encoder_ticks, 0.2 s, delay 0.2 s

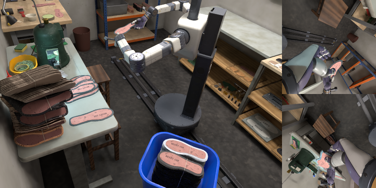R joints 91 58 -96 114 -91 31 -10, 583 -96 922, 48 88 1, 14 -6 -99, 0, tips 15 36 124, 21 51 126, 5 50 125, -12 48 121, -28 49 109. L joints 69 67 -75 112 -79 31 -30, 581 155 910, 49 -86 12, -16 5 99, 47, tips 15 -16 124, 21 -78 125, 4 -78 125, -12 -78 122, -27 -81 109. Torso joints 544. Base. Camera -267 1540 1706, 30 -70 -65, -89 -45 6
3089,2714,955,3342,1009,2400,1930,0,15,36,124,21,51,126,5,50,125,-12,48,121,-28,49,109,2835,2808,1197,3324,1147,2402,1704,47,15,-16,124,21,-78,125,4,-78,125,-12,-78,122,-27,-81,109,544,0,0,2048

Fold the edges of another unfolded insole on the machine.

3024,2672,1037,3264,1295,2492,1552,0,17,51,119,20,42,122,4,47,123,-12,46,121,-28,48,109,2761,2874,1283,3276,1424,2551,1333,47,15,-15,124,21,-78,125,4,-77,126,-13,-78,122,-27,-81,109,544,0,0,2048
